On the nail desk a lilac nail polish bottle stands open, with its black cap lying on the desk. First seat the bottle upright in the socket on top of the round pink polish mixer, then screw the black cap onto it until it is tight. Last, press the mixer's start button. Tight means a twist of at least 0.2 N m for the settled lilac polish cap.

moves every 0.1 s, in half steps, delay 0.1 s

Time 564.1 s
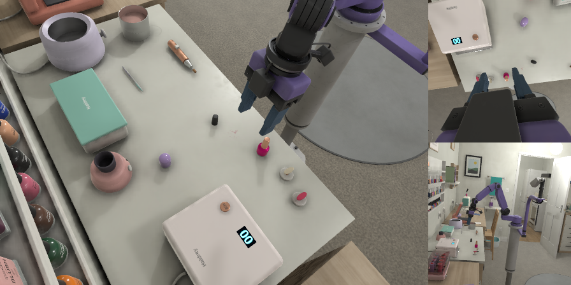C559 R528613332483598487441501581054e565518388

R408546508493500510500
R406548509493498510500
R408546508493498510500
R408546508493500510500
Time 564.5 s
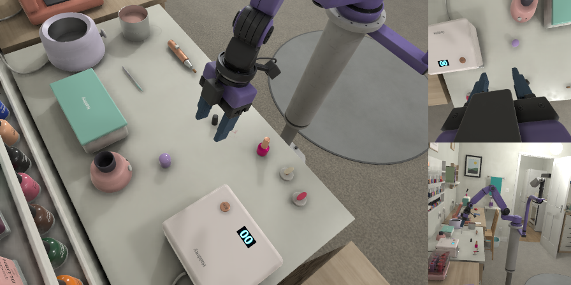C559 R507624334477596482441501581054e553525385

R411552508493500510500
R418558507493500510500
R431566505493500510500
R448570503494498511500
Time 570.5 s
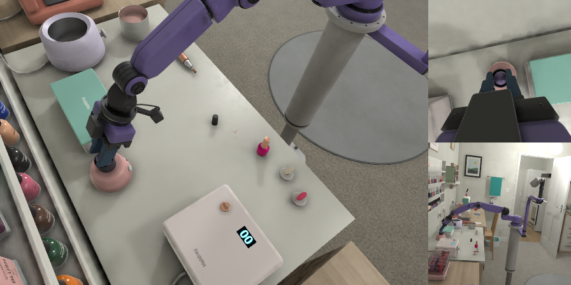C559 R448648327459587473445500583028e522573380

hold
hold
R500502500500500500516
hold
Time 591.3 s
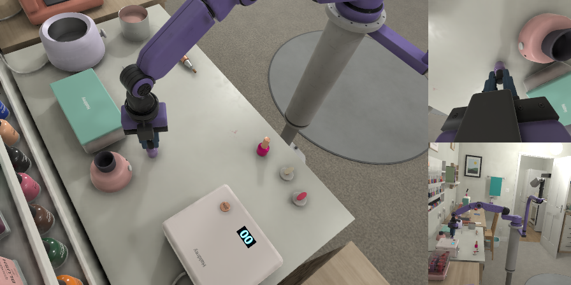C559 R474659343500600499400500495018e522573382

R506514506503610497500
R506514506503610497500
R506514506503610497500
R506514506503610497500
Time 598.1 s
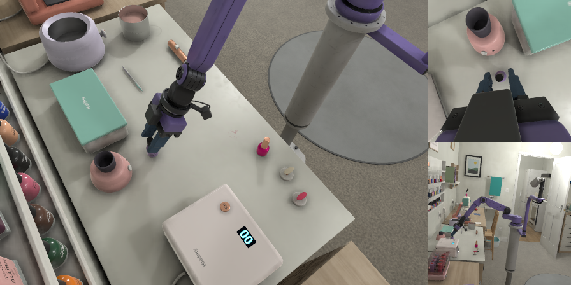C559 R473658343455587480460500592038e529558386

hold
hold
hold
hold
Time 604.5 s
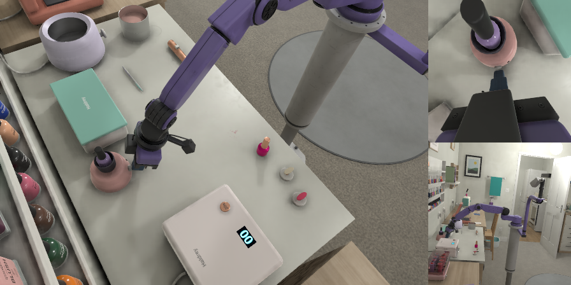C559 R466666330466594495484500599000e527576372

hold
R500500500
R510494502
R520488503
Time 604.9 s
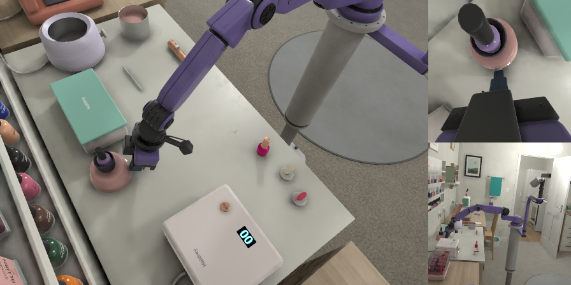C559 R465666330466594495484500599000e527578372

R524488505
R521490505
R513494502
hold
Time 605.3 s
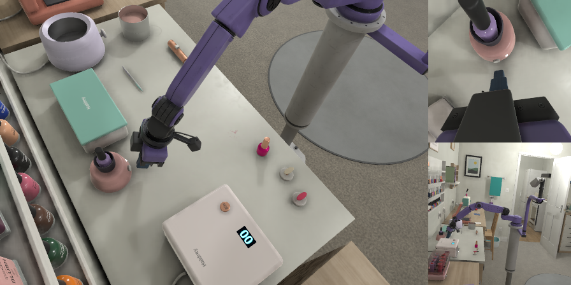C559 R470664331466594495484500599000e528571372

hold
hold
hold
hold
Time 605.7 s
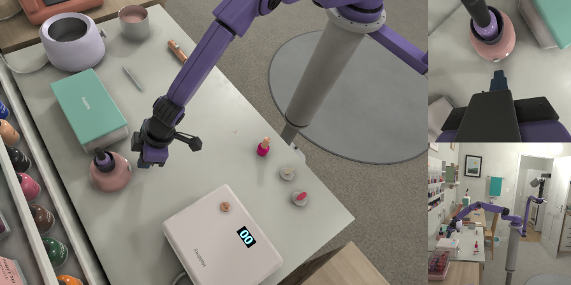C559 R470664331466594495484500599000e528571372

hold
R508488503
R517472503500500500540
R525452503500500500540
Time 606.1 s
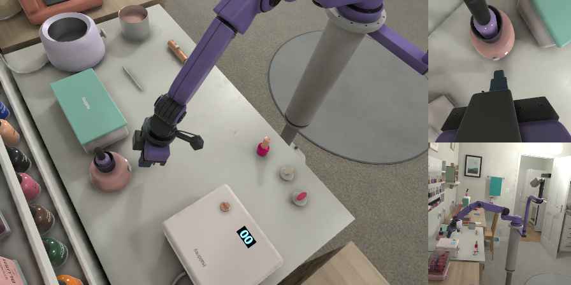C559 R471662331466594495484500599000e529569372

R532438505500500500540
R532430505500500500540
R527430505500500500540
R520438503500500500540
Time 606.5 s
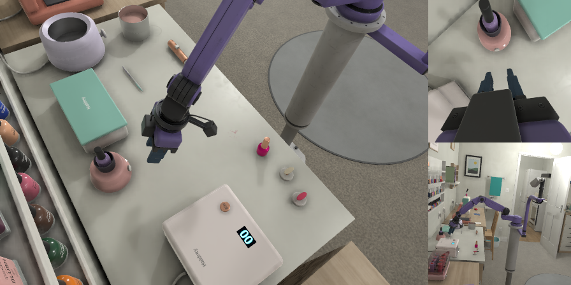C559 R478648332466594494484500599042e533555374

R514448503501500499540
R510462502501500499523
R506474500
R503488500
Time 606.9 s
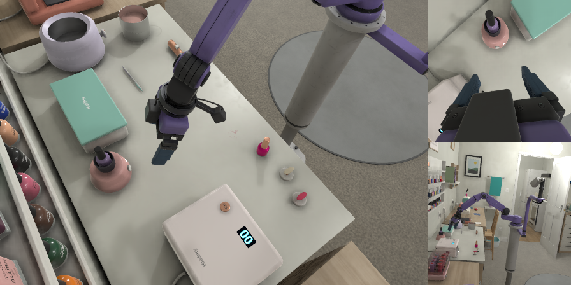C559 R481637333466594495484500599094e537546377

hold
R500500500
hold
hold
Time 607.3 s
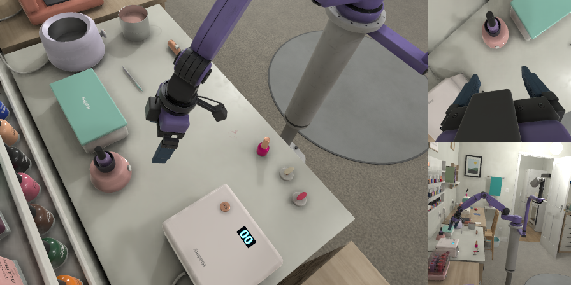C559 R481636333466594495484500599094e537545377

hold
hold
hold
hold
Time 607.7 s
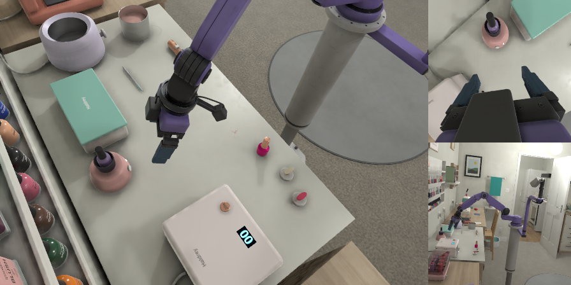C559 R481636333466594495484500599094e537545377

hold
hold
hold
hold
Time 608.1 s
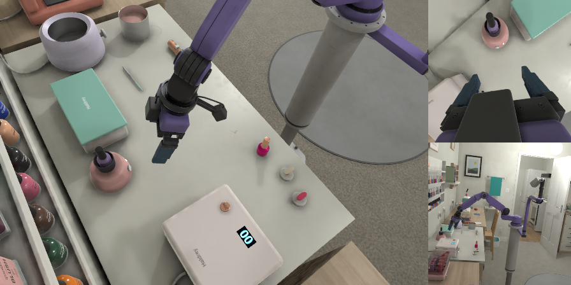C559 R481636333466594495484500599094e537545377

hold
hold
hold
hold
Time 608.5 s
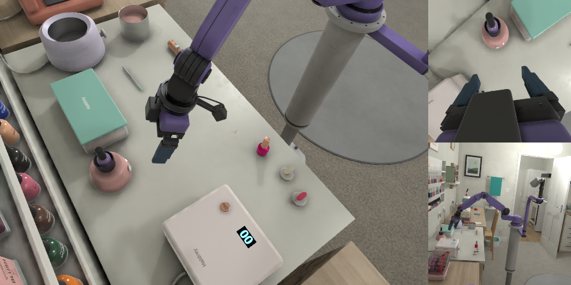C559 R481636333466594495484500599094e537545377

hold
hold
hold
hold
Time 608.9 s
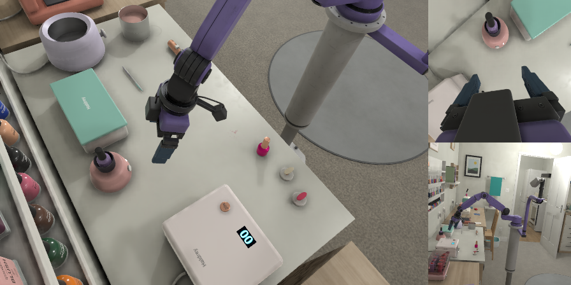C559 R481636333466594495484500599094e537545377

hold
hold
hold
hold
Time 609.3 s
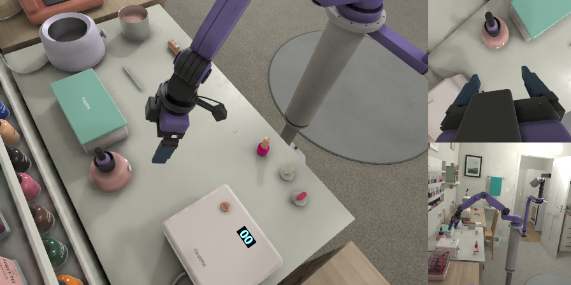C559 R481636333466594495484500599094e537545377

hold
hold
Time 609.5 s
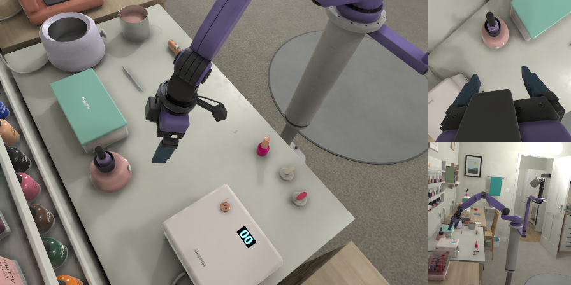C559 R481636333466594495484500599094e537545377

hold
hold
hold
hold
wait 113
done
